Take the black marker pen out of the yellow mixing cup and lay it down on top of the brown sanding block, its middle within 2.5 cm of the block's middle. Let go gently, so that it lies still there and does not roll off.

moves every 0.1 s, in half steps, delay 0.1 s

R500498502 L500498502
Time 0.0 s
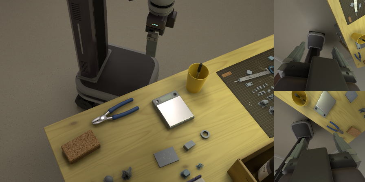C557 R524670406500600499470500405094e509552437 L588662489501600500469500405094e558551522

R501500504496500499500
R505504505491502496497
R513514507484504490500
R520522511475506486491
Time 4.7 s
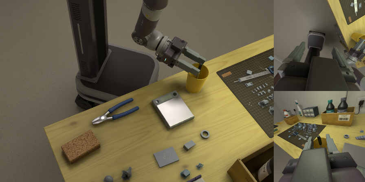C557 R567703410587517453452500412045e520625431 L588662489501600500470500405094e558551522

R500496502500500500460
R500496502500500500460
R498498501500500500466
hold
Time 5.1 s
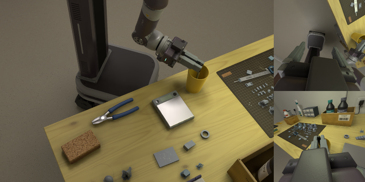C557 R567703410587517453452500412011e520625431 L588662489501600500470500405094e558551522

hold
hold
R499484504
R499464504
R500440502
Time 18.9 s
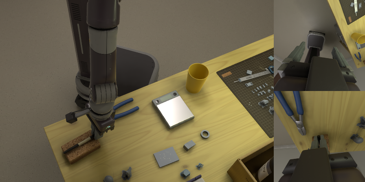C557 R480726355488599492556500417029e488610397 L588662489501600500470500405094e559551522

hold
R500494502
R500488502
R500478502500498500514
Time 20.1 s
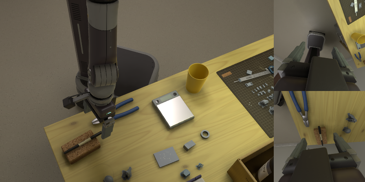C557 R481704356488599491556500417094e489589398 L588663489501600500470500405094e559551522

R500490502
hold
hold
hold
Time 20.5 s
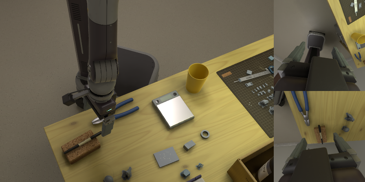C557 R481703356488599492556500417094e489588398 L588663489501600500470500405094e559551522

hold
hold
hold
hold
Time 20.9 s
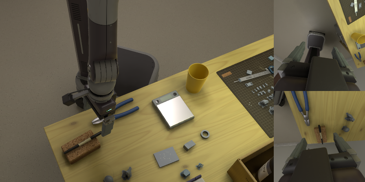C557 R481703356488599492556500417094e489588398 L588662489501600500470500405094e559551522

hold
hold
hold
hold
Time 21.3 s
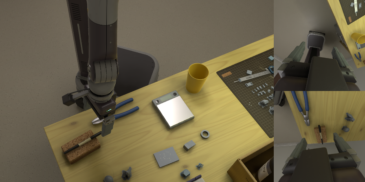C557 R481703356488599492556500417094e489588398 L588663489501600500470500405094e559551522

done
